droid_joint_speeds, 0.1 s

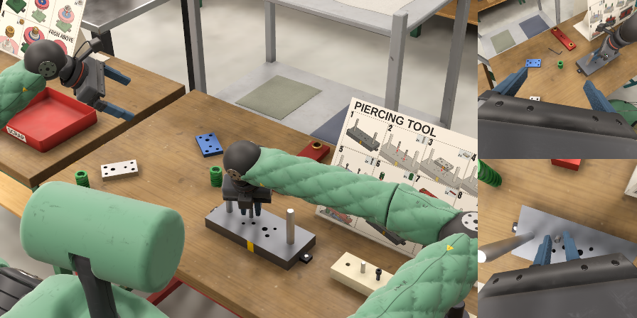R joints 92 19 -90 111 -106 83 70, 685 145 53, 30 13 -94, 39 -92 0, 24. L joints 35 77 0 123 -81 76 -15, 633 441 311, 60 -47 -65, -74 -64 -23, 110. Torso joints 544. Camera -406 -551 1149, 67 45 -59, 52 -85 -4

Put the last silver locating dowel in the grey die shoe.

[0.09, 0.01, 0.09, 0.00, 0.13, 0.08, -0.03, 0.79, -0.01, 0.00, 0.01, 0.00, 0.00, 0.00, 0.00, 0.00, 0.001]
